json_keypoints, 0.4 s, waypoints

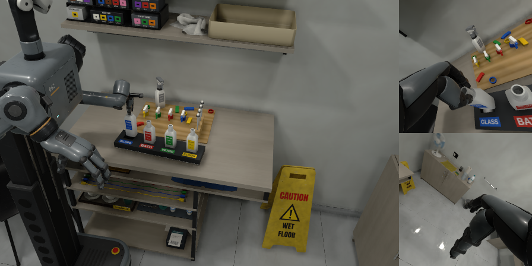R 391 -410 1434, 0 0 -100, 100 0 0, 96, tips 17 -13 122, 29 106 123, 6 107 125, -18 107 121. L 193 446 1033, -1 0 -100, 25 -97 -1, 15, tips 17 -29 123, 25 -60 125, 6 -62 124, -14 -43 56. Base. Camera 758 -987 2051, -11 79 -61, 99 16 4
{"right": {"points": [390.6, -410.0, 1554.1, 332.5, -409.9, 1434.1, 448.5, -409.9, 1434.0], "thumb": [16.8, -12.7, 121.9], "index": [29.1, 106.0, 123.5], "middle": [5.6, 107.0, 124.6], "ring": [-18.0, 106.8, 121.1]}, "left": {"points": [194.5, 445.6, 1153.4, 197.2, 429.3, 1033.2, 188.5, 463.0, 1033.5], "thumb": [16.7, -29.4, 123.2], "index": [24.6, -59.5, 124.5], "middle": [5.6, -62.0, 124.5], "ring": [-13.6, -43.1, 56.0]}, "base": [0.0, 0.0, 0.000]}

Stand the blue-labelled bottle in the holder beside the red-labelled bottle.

{"right": {"points": [390.8, -409.4, 1554.4, 332.8, -409.3, 1434.4, 448.8, -409.3, 1434.4]}, "left": {"points": [184.5, 436.5, 1148.3, 184.5, 426.8, 1028.3, 178.4, 446.2, 1028.4], "thumb": [17.7, -41.5, 120.2], "index": [24.6, -53.5, 122.5], "middle": [5.6, -54.0, 121.5], "ring": [-13.5, -43.1, 56.0]}, "base": [-0.1, 0.0, 0.000]}
